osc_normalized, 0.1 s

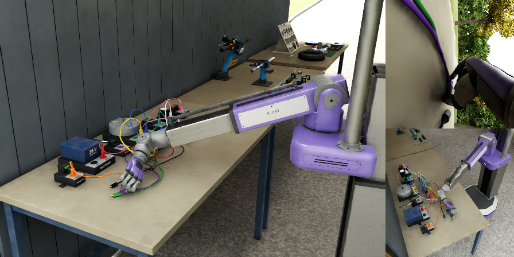R 738 323 5, 48 55 -68, -62 76 18, 5, tips 17 31 104, 18 65 105, 6 37 87, -9 31 78, -19 33 70. Base. Camera 87 1556 805, 27 -89 -37, -95 -30 1

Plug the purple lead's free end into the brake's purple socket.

[0.016, -0.028, 0.000, -0.002, 0.000, -0.042, 0.88, 0.000, 0.000, 0.000, 0.000, 0.000, 0.000, 0.000, 0.000, 0.000, 0.000, 0.000, 0.000, 0.000, 0.000, 0.000, 0.000, 0.000, 0.000]
